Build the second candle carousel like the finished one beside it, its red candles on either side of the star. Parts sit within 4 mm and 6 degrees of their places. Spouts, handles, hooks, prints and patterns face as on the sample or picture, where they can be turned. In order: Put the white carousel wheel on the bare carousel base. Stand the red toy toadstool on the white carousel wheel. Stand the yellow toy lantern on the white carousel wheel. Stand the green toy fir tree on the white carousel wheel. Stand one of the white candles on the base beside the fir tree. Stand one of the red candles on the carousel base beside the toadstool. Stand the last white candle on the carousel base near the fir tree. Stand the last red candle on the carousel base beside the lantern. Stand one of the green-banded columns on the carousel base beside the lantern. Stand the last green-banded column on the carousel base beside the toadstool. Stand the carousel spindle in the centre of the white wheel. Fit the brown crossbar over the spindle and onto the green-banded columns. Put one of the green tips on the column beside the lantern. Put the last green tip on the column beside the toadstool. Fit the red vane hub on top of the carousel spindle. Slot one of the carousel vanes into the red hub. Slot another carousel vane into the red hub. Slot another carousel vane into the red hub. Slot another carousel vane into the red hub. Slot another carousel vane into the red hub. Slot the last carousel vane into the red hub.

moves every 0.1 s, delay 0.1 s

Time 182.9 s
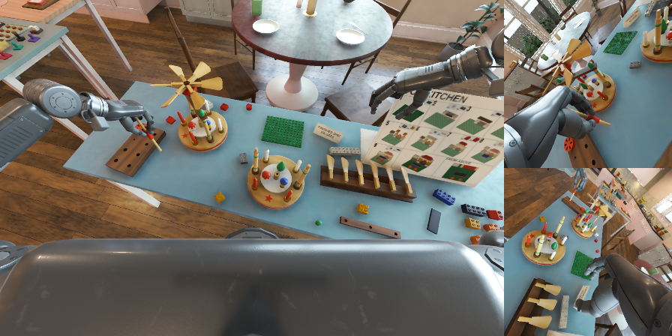C563 R594594340500600500409500541051t515514624i524579625m506580625r490540566l479539560e629574263 L415617339498600499439498421006t515463624i523443625m506442625r490459557l478458552e367569251 E500562

L555495480500515500500
L555496481500515500500
L555497483500514500500
L556497485500514500500
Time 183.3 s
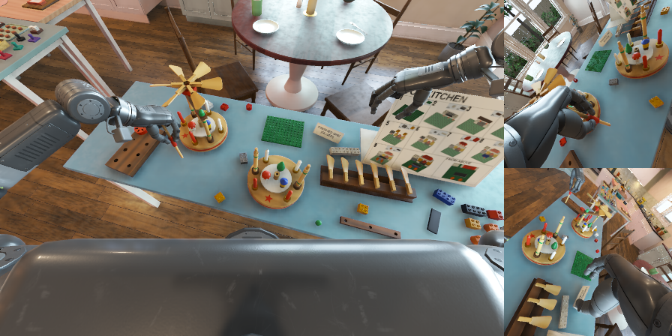C563 R594594340500600500409500541051t515514624i524579625m506580625r490540566l479539560e628574263 L438615330497600499424497435006t515463624i523443625m506442625r490457556l478458551e370575258 E500562

L557498486499514500500
L556499488499514500500
L557499489500514500500
L557500491500514500500
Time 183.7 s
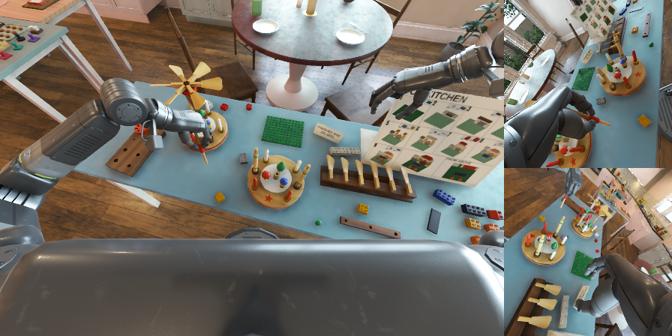C563 R594594340500600500409500541051t515514624i524579625m506580625r490540566l479539560e628574263 L462614324497600499412497452006t515463624i523443625m506442625r490457556l478458551e381585271 E500562

L557501492500514500500
L557502493500513500500
L557504495500513500500
L557505496500514500500
